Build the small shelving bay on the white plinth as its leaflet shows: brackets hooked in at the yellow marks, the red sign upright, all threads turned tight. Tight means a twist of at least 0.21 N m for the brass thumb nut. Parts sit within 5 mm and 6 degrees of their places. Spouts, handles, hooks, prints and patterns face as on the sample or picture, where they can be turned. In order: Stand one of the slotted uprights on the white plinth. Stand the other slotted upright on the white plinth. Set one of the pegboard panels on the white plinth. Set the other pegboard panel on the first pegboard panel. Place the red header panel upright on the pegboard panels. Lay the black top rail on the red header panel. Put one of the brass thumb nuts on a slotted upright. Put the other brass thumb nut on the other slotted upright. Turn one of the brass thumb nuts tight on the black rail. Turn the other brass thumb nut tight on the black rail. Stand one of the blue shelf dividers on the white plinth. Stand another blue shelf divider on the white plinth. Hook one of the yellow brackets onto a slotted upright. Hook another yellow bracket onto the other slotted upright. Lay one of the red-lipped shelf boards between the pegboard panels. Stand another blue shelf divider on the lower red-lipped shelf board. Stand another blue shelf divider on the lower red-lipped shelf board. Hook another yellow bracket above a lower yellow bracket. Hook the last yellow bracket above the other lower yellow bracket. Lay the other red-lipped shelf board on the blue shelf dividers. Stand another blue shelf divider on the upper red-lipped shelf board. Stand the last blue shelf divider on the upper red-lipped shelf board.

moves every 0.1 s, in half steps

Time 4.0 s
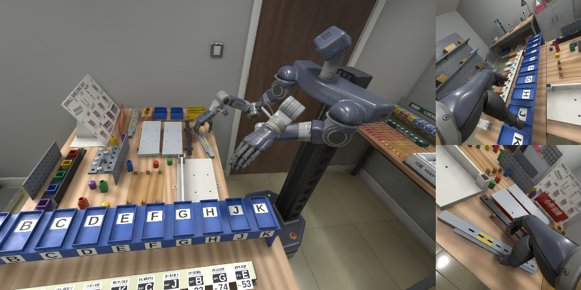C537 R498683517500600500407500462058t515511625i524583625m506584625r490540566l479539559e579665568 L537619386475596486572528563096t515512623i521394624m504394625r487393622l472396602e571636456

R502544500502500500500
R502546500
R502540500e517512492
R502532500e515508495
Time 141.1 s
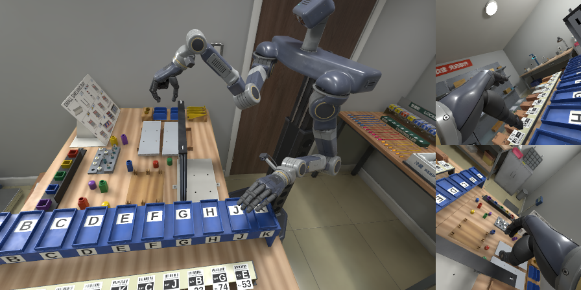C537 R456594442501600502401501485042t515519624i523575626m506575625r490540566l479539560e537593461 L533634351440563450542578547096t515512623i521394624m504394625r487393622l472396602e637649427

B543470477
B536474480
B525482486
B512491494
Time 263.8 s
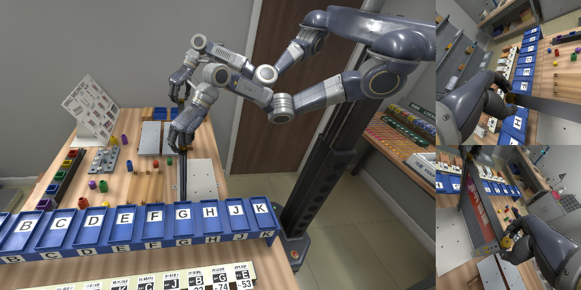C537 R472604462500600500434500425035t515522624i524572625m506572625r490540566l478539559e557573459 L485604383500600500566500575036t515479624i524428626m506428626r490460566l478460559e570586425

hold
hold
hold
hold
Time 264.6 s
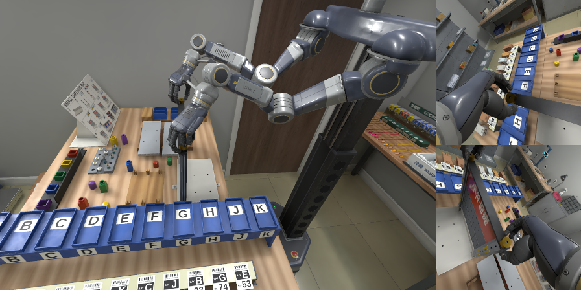C537 R472604462500600501434501425035t515522624i524572625m506572625r490540566l478539559e556572460 L485604383500600500566500576036t515479624i524428626m506428626r490460566l479461560e570586425

hold
Rt500501500i500498500m500499500 Lt500498500i500503500m500502500
Rt500505500i500495500m500496500 Lt500494500i500506500m500506500
Ri500495500m500496500 Li500506500
Rt500504500i500495500m500496500 Lt500495500i500506500m500506500
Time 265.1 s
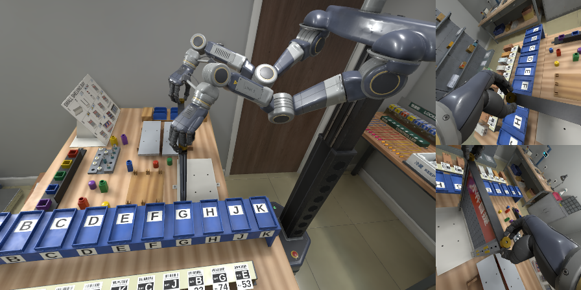C537 R472604462500600501434501425027t515526624i524567625m506568625r490540566l478539559e556572460 L485604383500600500566500575026t515474625i524433626m506433626r490460566l479461560e570586425

Rt500504500i500495500m500496500 Lt500495500i500506500m500506500
Rt500504500i500495500m500496500 L502498500t500500499i500506500m500506500
Rt500501500i500499500m500496500 Lt500498499i500503499m500502499
Rt500499500m500495500 Lt501483495i499508497m500507496r500500499l500499498
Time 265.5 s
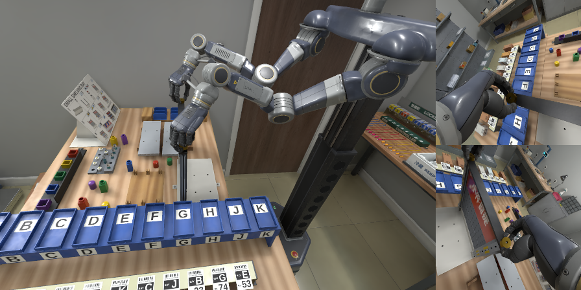C537 R472604462500600501434501425023t515527625i524565626m506564625r490540566l478539559e556572460 L485604382500600500566500576022t515475624i524437626m506437626r490460566l479461560e570586425

Rt500504499i499496499m500499500 Lt503470490i498513495m500511494r500500497l500500497
Rt502518495i499489497m500494497r500500498l501500499 Lt504463485i497517494m499515493l501500497
Rt503528491i498485496m500490495r500500497l501500497 Lr500500497l501500497
Rt503526491 Li497517493m499515493r500500497
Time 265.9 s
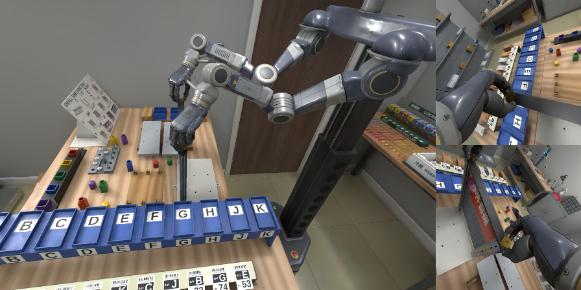C537 R472604462500600501434501425019t515529624i524564626m506564625r490540564l479540557e556572460 L485604383500600500566500575018t515471624i524437626m505438625r490460562l479461556e570586425

Ri497486495m499489495r500500497 Li497518493l500500498
Rt503525491i497485495m499488495r500500497l501500498 Lr500500497l500500498
Rt503526491l501501498
Rt504527490r500500497l500500498 Lr500499497l500499498
Rm500487494l500500498
R504498500500504500500t504528489i497484494r500501497l500500498 L504498500500504500500
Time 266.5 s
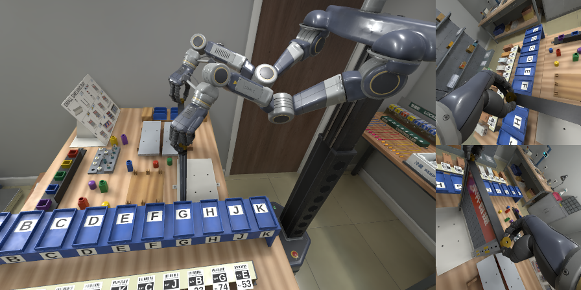C537 R472604462500600501434500424019t514529624i524563626m506564625r490540560l479540554e556572460 L485604383500600500566500575018t515471624i523437625m505438625r490459558l479460553e570586425

R504498500500510500500t504529489l500501498 L504498498500510500500r499499498l500499498
R504498500500518502500t504529488m499486494r500501498l500501498 L504498498500518500500e500498502
R504498500500524502500t505532486i497482493m499485493r500501498 L504498498500522500500
R504498500500526500500t507534485m499484492l500501499 L504498498500526500500t502466485r500498499l500499500
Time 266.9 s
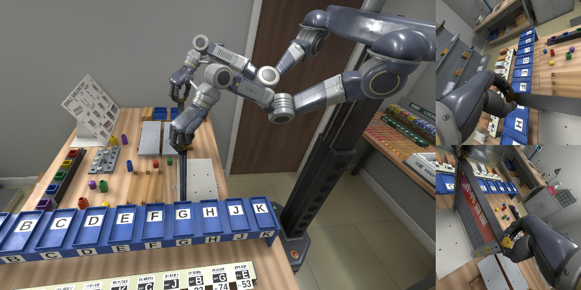C537 R472604462500600500426500433019t512530624i524563625m506564625r490541557l478541552e559574458 L485604383501600500574500567018t517471624i523437626m505439625r490459556l478459551e571587426

R502498500500526500500i497482493r499501499 L504498498500526502500
R502498500500526500500t510533486m499483492r499502499 L504498498500526500500
R504498500500528500500m499482492 L504498500500526500500t497466486i498520493m500513494
R504498500502528500500e515500485 L502498500500528500500
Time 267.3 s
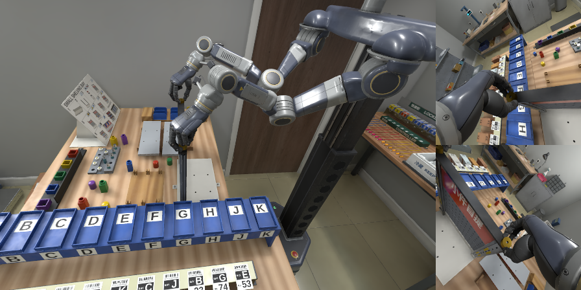C537 R472604462500600500414500449018t510530624i525563625m505563625r490543556l478542551e563575455 L485604382500600500586500552018t521471624i523436626m505440624r490457556l478458551e571588424

R504498498502526500500t513533486i496482493m500484493 L502498500500528500500
R504498498500526500500 L504498498500526500500t493467486i497521492
R504498498500526500500 L504498498500526500500
R504498498500524500500t516533485 L502498498500524500500
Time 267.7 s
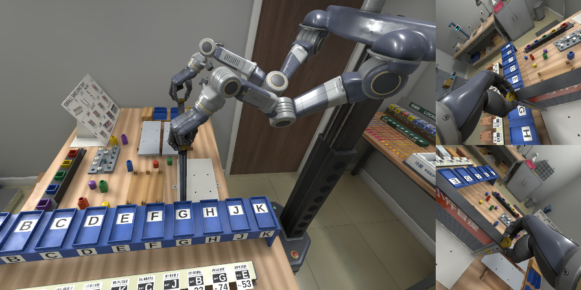C537 R472604462500600500406500466018t510530624i524562625m506564625r490543556l478542551e567576452 L485604382500600500594500534017t518470624i525436626m504440624r490457556l478458551e571589422

R504498498500520500500 L502498498502520500500
R504498500500512500500 L502498500502512500500
Rm499481491 L504498500500506502500t494468486m501510495
hold
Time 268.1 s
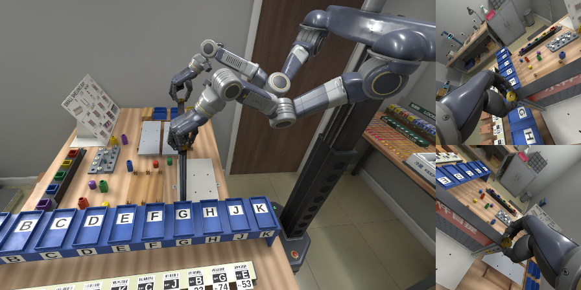C537 R473604462500600500403500475018t511530624i524562625m506565625r490543556l478542551e568577451 L485604382500600500597500525017t518470624i524435626m504441624r490457556l478458551e570589421

hold
L502498502
Rt515533485
L502496502
Lt493468486i496523491
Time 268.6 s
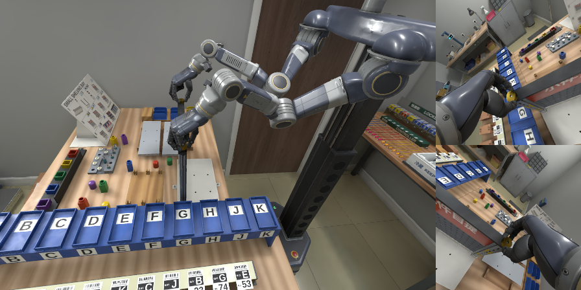C537 R473604461500600500403500474018t513530624i524562625m505565625r490543556l478542551e568577451 L485604382500600500597500525017t518470624i524435626m504441624r490457556l478458551e570589421

R504498500
hold
L504496502
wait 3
Rt510523492i497488496m500487495 Lt497479493i498515495m501507497
Rt502505499i499497499m500497499 Lt499495498i500504499m500502499
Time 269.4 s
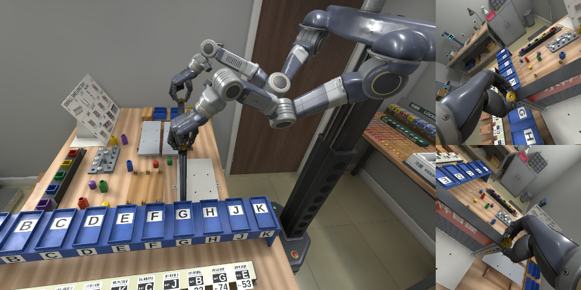C537 R473604461500600500403500474018t513530624i524562625m505565625r490543556l478542551e568577451 L485604382500600500597500525018t517471624i524435626m504440625r490457556l478458551e571589421

Rt500499500i500501500m500501500 L502496502500502498500t500501500i500499500m500499500
Rt501498500i500503500m500502500 Lt499502500i500497500m500498500
Rt501497500i500504500m500503500 Lt499502500i499496500m500496500
Rt501495500i500506500m500505500r500499501l500500501 Lt499504500i500495500m500494500r500501501l500500501
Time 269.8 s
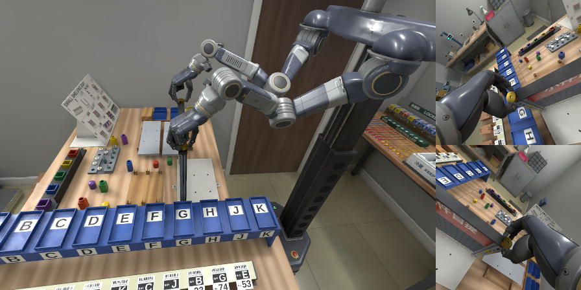C537 R473604461500600500403500475025t512527624i524565625m505568626r490543556l478542551e568577451 L485604382500600500597499525025t517474624i524431626m504436625r490457556l478458551e570588421

Rt502493500i500507500m501507500r500498504l500498504 Lt499506499i500495499m501491500r500502504l501502503
Rt502495500m501504500l500499503 Lt499505500r500501503l501503504
Rt502498500m501500500r500499507l501498505 Lt499502500i500499499r500501506l500501504
Rl501500503 Lm501499500r500501505l500500503
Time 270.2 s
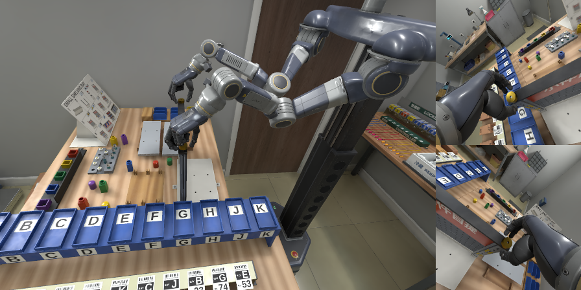C537 R473604461500600500403500475036t514521624i524571625m506572626r490541562l478540556e568577451 L485604382501600500597499524036t515479624i524428625m505428625r490459561l478460555e570588421

Rr500499504l500500503 Lr500500504l500500503
Rr500500502l500500502 Lr500500502
R502498502500496500500r500500502 L504498500500494500500r500500502
R502498502500478500500 L504498502500478502500l501500502
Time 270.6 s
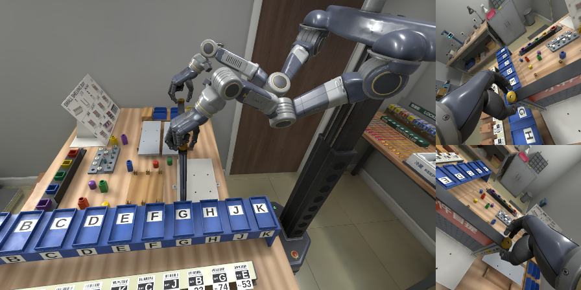C537 R473604461500600500404500472035t515521624i524571625m506572626r490541565l478540558e568576451 L485604382500600501596499528035t515479624i524428625m506428625r490459565l478461558e570588421

R502498502500460500500l501500501 L502498504500460502500
R501498506500442500500e460484525 L499500506500442500500r500500501
R501498506500434500500i499500500 L499498506500434500500
R499498506500442500500l500499501 L499498506498442500500
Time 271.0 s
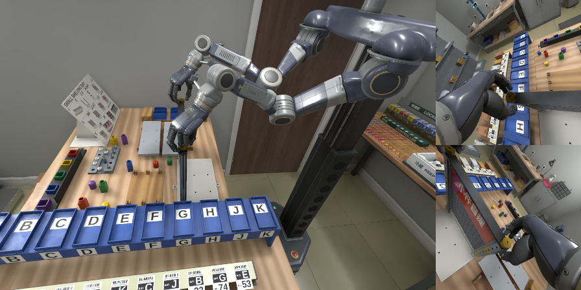C537 R472604462500600501424501435035t515521624i524572625m506572626r490541566l479540559e561574456 L485604383500600501576500565035t515479624i524428625m506428625r490459566l479461559e571588425

R500500504500458500500 L500496504498456500500
R502500500498478500500 L502498500500478500500
hold
R506496499
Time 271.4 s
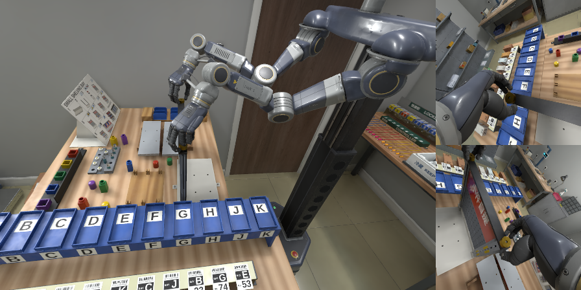C537 R472604462500600500435500424035t515521624i523572625m506572626r490541566l478539560e556573460 L485604383500600500565500576035t515478624i524428625m506428625r490459566l479461559e570586426

L504498498500500500500
Rt500504500i500495500m500494500 Lt500495500i500504500m500504500
hold
Rt500504500i500495500m500494499 Lm500504500
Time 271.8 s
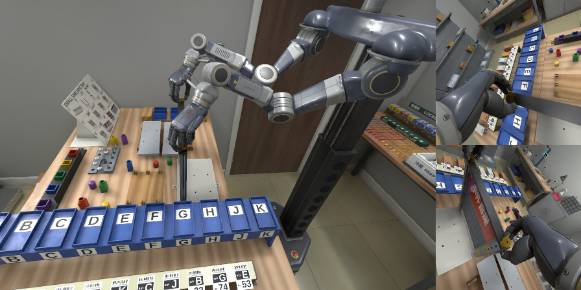C537 R472604462500600500435500424027t515525624i523567625m506567626r490541566l478539560e556573460 L485604383500600500565500576028t515474624i524431625m506432625r490459566l479461559e570586426

Rt500504500i500495500m500494499 Lt500496500i500504500m500504500
Ri500498500m500495500 Lt500496500m500504500
Rt500503500i500501500m500501500 Lt500501500i500504500m500504500
Ri500498499m500499499 Li500504500m500502500
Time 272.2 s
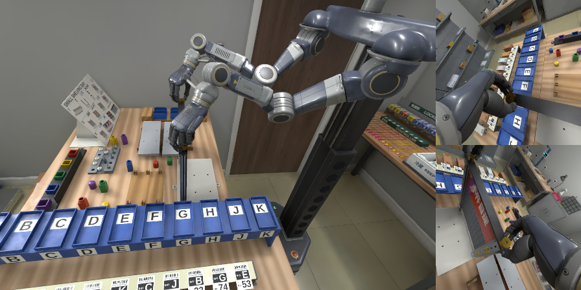C537 R472604462500600500434500424024t515527624i524566626m506565626r490541566l478539560e556573460 L485604383500600500565500576024t515474625i524435625m506435625r490459566l479461559e570586426

Rt502515496i499491497m500492496r500500498l501501498 Li500504500m500499500
Rt503527490i498484495m499485493r500500497 Li500504500
Rt504533486i498482494m499483492l501501497 Li500504500
Rm499484493r500500497l501500497 Lt500490498i499503499m500505499r500500499
Rm500484493r500500497 Lt501480495i498508497m500510497r500500497l500500497
Rl500500498 Lt501483495i499506497m500508497
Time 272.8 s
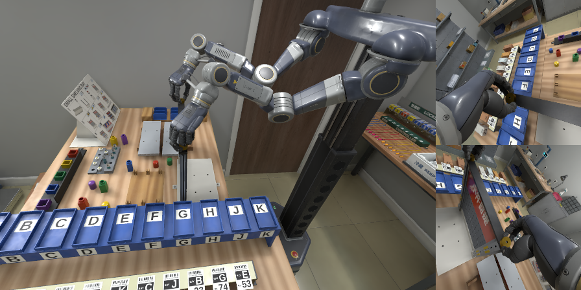C537 R472604462500600500434500424018t515530624i525564625m506563625r490541562l479540556e556573460 L485604383500600500565500576021t515473624i524438625m506436625r490459565l479460559e570586426

Rr500500497l500500498 Lt502483495i499508497m500508497r500500497
Lt502480494i498510497m500510496r500500497l501499498
Ri496483494r500501497l500501498 Lt502478492i498512496m500511495l501499498
L504498500500502500500r500500497l501499498
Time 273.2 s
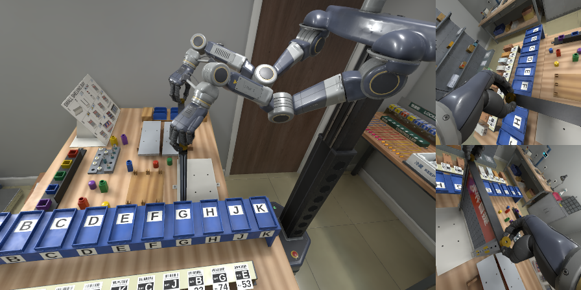C537 R472604462500600500434500425019t515530624i525564625m507563625r490541558l478540553e556573460 L485604383500600500566500576019t515472624i524438625m506436625r490459561l479460555e570586426

R504498500500508500500 L504498500500508500500r500500497l500500498
R504498498500516500500r500501498l500501498 L504498500500514500500t502478493i498511496l500500498
R504498498500520502500 L504498500500520500500t502477493i498512496r500499497l500500498
R504498498500524502500 L504498500500524500500t501474491i497514495m499513495l500499498e500500498
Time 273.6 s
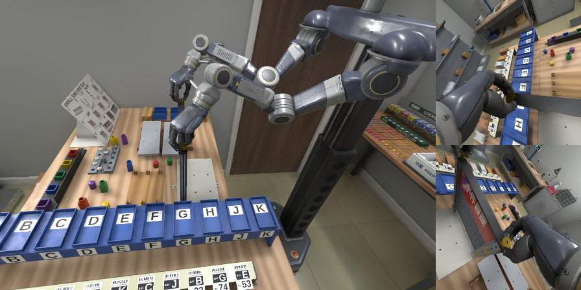C537 R472604462500600500426500433019t512530624i524563625m507564625r490542556l478541551e559574458 L485604383500600500574500567019t517472624i524438625m506437625r490459558l479459553e571587425

R504498500502526500500 L504498500500526500500t501470488i497515494m499514494
R504498500502526500500t509532486m499483492r500501499 L504498500500528500500t500468487i497517493m499515493r499499499l500499499
R502498500500526500500e513498485 L504498498500526500500
R502498498500526500500 L504498498502526500500t498469487r499499499
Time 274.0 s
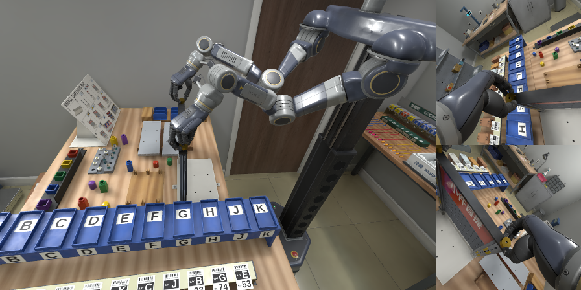C537 R472604462500600500414500448018t511530623i524563625m508563625r490543556l478541551e563575455 L485604383501600500586500551017t519470624i524439625m505437624r490458556l478458551e571588425

R504498498500528500500 L504498496502526500500r500499499
R504498498500528500500t512532486 L504498496500526502500
R504498496500526500500 L504498496500526502500t495470487
R504498496500524500500t515532486m497483492 L504498496500526500500
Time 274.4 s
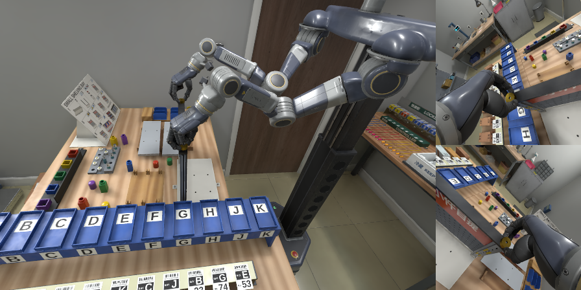C537 R472604462500600500406500466017t508530623i525562625m508563625r490543556l478541551e566576452 L485604383500600500594500534016t522470624i524439625m505438624r490457556l478458551e571589423

R504498496502522500500 L504498496500522500500
R504498496502516500500t518532486m498483492 L504498496500516500500t491471487
R504498496500508500500
R504498496 Lt488471487i498516494m501513494
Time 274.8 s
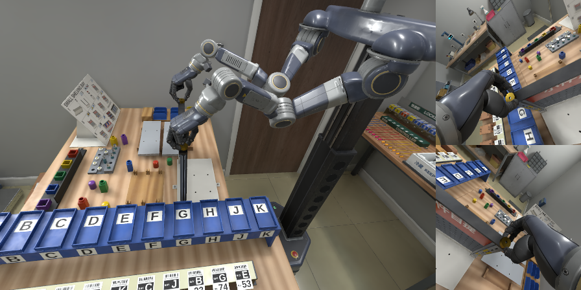C537 R472604462500600500403500475016t508531623i525563625m505561624r490543556l478541551e568577451 L485604383500600500597500525016t523469623i524439625m505438624r490457556l478458551e570589421

R504498496500502500500t519532486i496483494
hold
Lt487471487i497515494
Rt520532485i496482493m500486494
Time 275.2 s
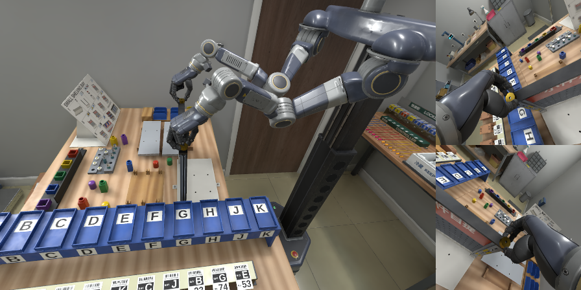C537 R472604462499600500403500475016t509531623i525563625m505561624r490543556l478541551e568577451 L485604383500600500597500526016t523470623i525439625m505438624r490457556l478458551e570589421

R504498498500500500500 Lt485471487
hold
Ri495480492
hold
hold
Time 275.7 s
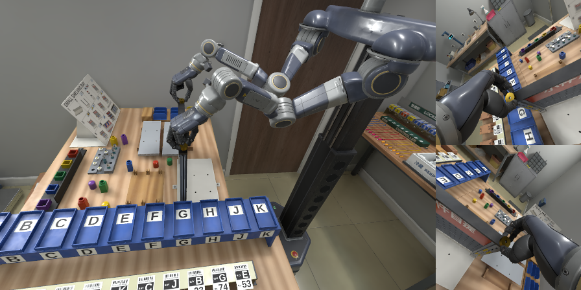C537 R473604462499600500403500475018t518530624i526564625m505561625r490543556l478541551e568577451 L485604383500600500597500526017t521470623i525439625m505437625r490457556l478458551e570589421

R504498498500500500500t510532485m500486493
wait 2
Lt486471487i497514495
Rt506520493i497488496m501492496 Lt495482494i498508497m500509496
Rt501504499i499498499m500498499 Lt498497499i500502499m500502499
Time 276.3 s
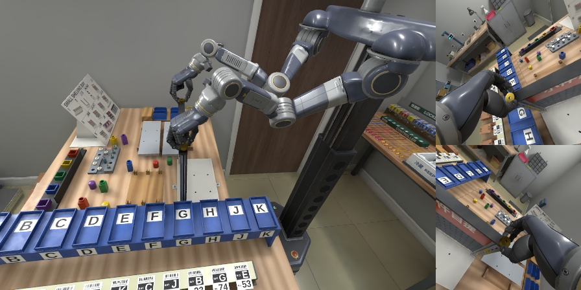C537 R473604462499600500404500474018t518529624i526564625m505561625r490543556l478541551e568577452 L485604383500600500597500526017t521470624i524439625m505437625r490457556l478458551e570589421

Rt500499500i500501500m500501500 Lt500501500i500499500m500499500
Rt501498500i500502500m499502500 Lt499502500i500498500m500497500
Rt501497500i500503500m500503500 Lt498503500i500497500m500496500
Rt501495500i500506500m500506500r500499502l500499501 Lt497505500i500493500m500493500r500501501l500501501
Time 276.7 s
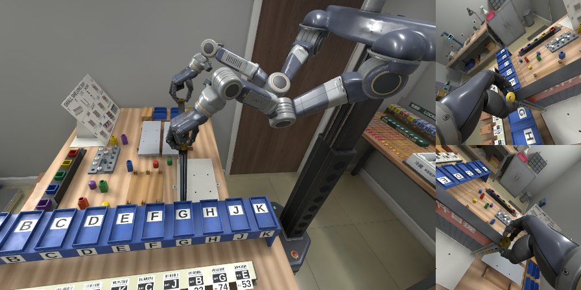C537 R473604462500600500403500474025t518526624i526567625m504565625r490543556l478541551e568577451 L485604382500600500597500525024t522474624i525435625m505434625r490457556l478458551e570588421

Rt499494500i499507500m501508500l501498503 Lt494506500i499492500r500503503l500500503
R502498500t498496500i498504500m502507500r500499505l501498505 Lt494505500r500502506l500502505
Rm501503500r500499504 Lt496502501m501498501r500501504l500501503
Rr500499507 Lr500500503l501502504
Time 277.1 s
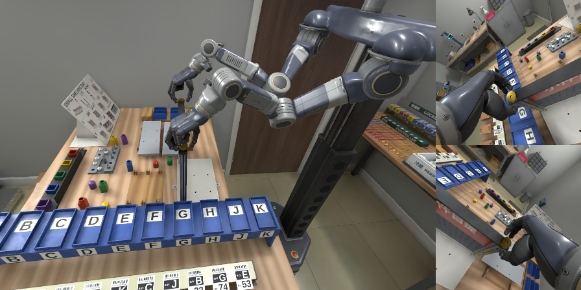C537 R473604462500600500403500474036t516522624i524572625m506572625r490541561l479539556e568577451 L485604382500600500597500525036t516479624i524428625m506429625r490460561l478460556e570588421

Rl500500502 Lt499499500r500500502
Rr500499504 Lr500500502l501501503
R504498500500494500500m501500500l500500502 Lr500500502
R504500498500478500500 Lr500500502l500500502
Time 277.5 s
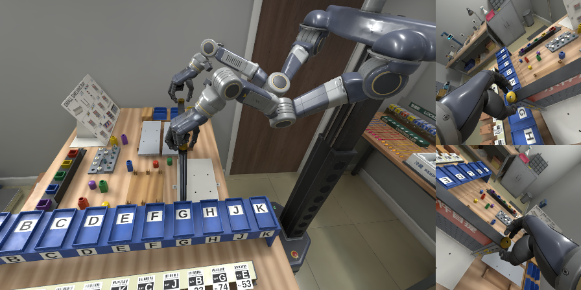C537 R473604462500600500404500471036t516521624i524572625m506572625r490540565l478539558e568577452 L485604382500600500597500525035t515478624i524428625m506428626r490460564l479461559e570588421

R502500498500458500500t499500500l500500502 L502498502r500500502
R500500502500442500500 L502498504r500500502
R500500504500436500500
R502498504500442500500e455478530 L502500504
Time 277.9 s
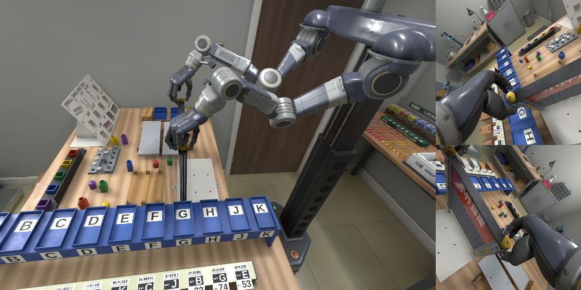C537 R472604462500600501425500434036t515521624i524572625m507572625r490540566l478539559e561575457 L485604383500600500597500525035t515478624i524428625m506428626r490460566l478461560e570588421

R504498502500458500500
R504498500500480500500
R504498500
hold
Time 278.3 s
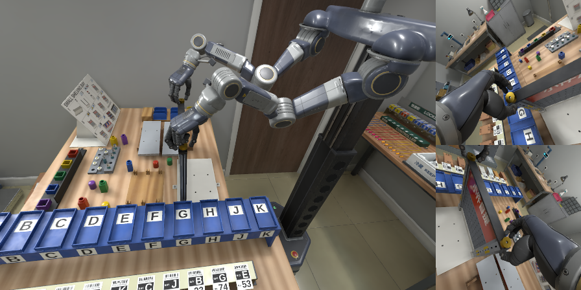C537 R472604462500600501435500424036t515521624i524572625m507572625r490540566l478539559e557573460 L485604383500600500597500525035t515478624i524428625m506428626r490460566l478461560e570589421

L502498500
Rt500504500i500495500m500495500
hold
Ri500495500m500495500
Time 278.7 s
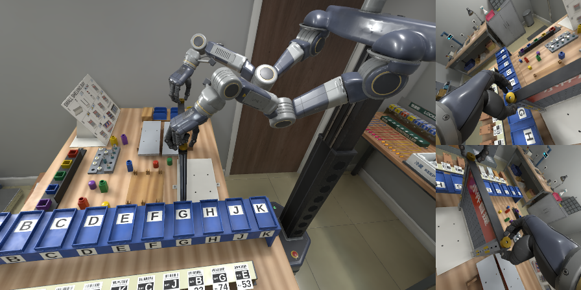C537 R472604462500600501435500424028t515524624i524568625m507568625r490540566l478539559e557573460 L485604383500600500597500525035t515478624i524428625m506428626r490460566l478461560e570588421

Rt500503500i500495500m500495500
Ri500495500m500495500
Rt500503500i500495500m500495500
Rt500500501i499500500m499500500
Rt501510498i499495498m499496498
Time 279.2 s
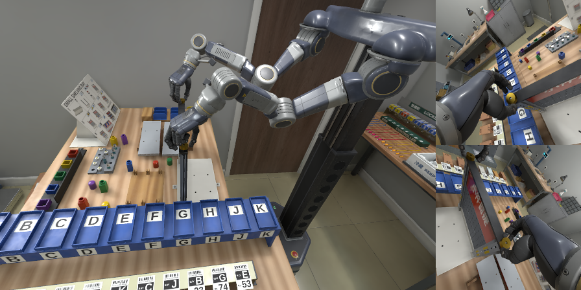C537 R472604462500600501435500424024t515526625i524564626m506564626r490540566l478539559e557573460 L485604383500600500597500525035t515478624i524428625m506428626r490460566l478461560e570588421

Rt502523493i498489496m499490495r500500498l501500498
Rt504533486i498482493m499483492r500500497
Rl501501497
Rt504532487i497482494m500483493r500500497
Rr500500497l501500498
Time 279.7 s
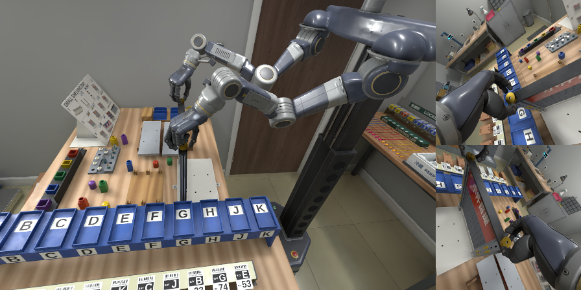C537 R472604462500600501435500424018t515529624i525563625m506563625r491540562l479540556e557573460 L485604383500600500597500525035t515478624i524428625m506428626r490460566l478461560e570588421

Rl500500498
R504498500500502500500r500500497l500500498
R504498500500508500500
R504498500500516500500r499501497l500501498
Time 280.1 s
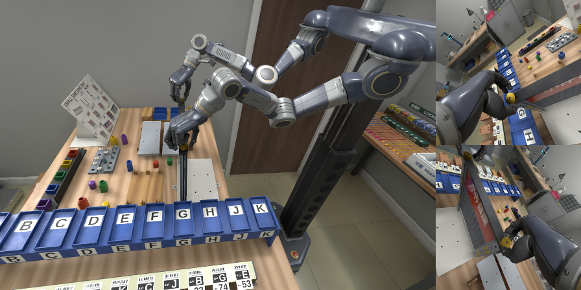C537 R472604462500600501431500427019t515529624i525562625m507563625r491540559l479540554e557573459 L485604383500600500597500525035t515478624i524428625m506428626r490460566l478461560e570588421

R504498500500522500500
R504498498500524500500
R504498500500526500500r500501499l500501498
R504498500500526500500
